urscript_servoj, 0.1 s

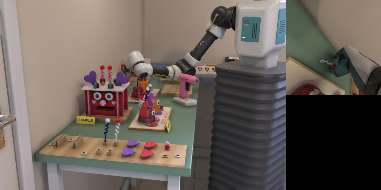R joints 15 29 89 -13 -93 42, 415 -529 17, -31 -21 -93, 56 -83 1, 12, tips 15 28 124, 15 66 126, 6 44 71, -10 41 64, -21 38 57. Torso joints 360. Base. Camera 1385 694 434, -66 -71 -27, -73 68 0
servoj([0.2542, 0.5101, 1.5566, -0.2291, -1.6306, 0.7334])
rq_move(222)
set_thumb([0.015, 0.028, 0.124])
set_index([0.015, 0.066, 0.126])
set_middle([0.006, 0.044, 0.071])
set_ring([-0.010, 0.041, 0.064])
set_little([-0.021, 0.038, 0.057])
set_torso([0.360])
set_base([0.000, 0.000, 0.0000])

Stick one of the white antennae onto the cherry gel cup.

servoj([0.2933, 0.5051, 1.5744, -0.2368, -1.6760, 0.7030])
set_thumb([0.015, 0.028, 0.125])
set_middle([0.006, 0.044, 0.073])
set_ring([-0.010, 0.041, 0.066])
set_little([-0.021, 0.038, 0.058])
